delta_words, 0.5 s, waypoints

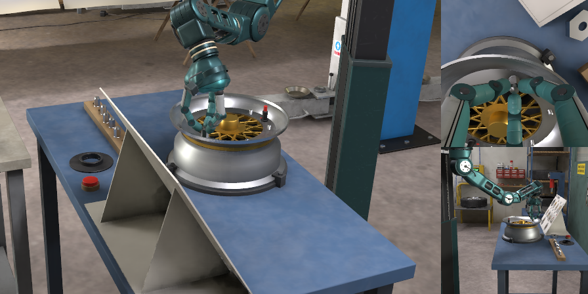R -4 673 1491, -1 100 1, -65 -1 76, 12, tips 0 -15 151, 13 7 151, -12 7 151. Base. Camera 813, 2 44 90, 100 -4 0

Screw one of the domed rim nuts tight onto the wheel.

R down 9 near 1 cw 8 close 12t500504499i494496498m505496498 B500500500
